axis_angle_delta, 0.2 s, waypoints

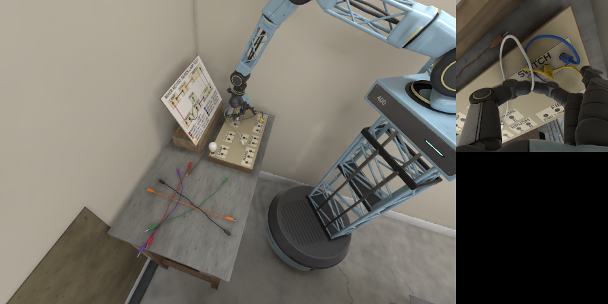R 470 -549 875, -6 -2 -100, -94 -33 6, 0, tips 0 -13 155, 30 100 174, 0 9 158, -30 106 171. Base. Camera 820 333 1732, -20 -58 -79, -96 26 6

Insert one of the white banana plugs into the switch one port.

position: -0.1 0.0 -0.6; rotation: -0.34 0.91 -0.26 0.2; gripper: 1.3; thumb: 0.0 -1.0 0.2; index: 0.0 1.7 -1.1; middle: 0.0 0.9 0.1; ring: 0.0 1.6 -1.1
base: 0.0 0.0 0.0
